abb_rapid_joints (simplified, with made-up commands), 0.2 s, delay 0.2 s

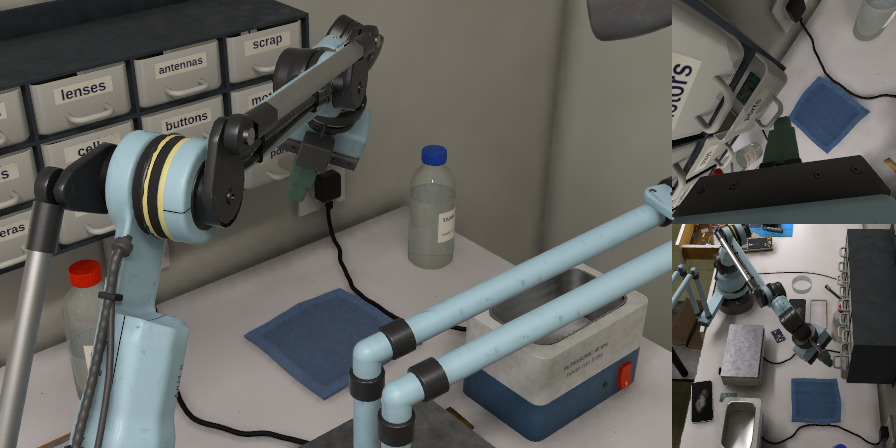R joints 42 33 94 24 76 162, 456 -299 211, 45 13 -88, -38 -87 -32, 0. Camera -436 3 693, 81 -32 -49, -37 -93 -2
MoveAbsJ [42.2,33.1,94.5,24.2,75.7,161.7], v10, fine, tool0;
g_MoveTo 0.0;

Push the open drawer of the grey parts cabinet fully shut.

MoveAbsJ [40.3,35.8,93.0,23.9,74.8,163.4], v60, fine, tool0;
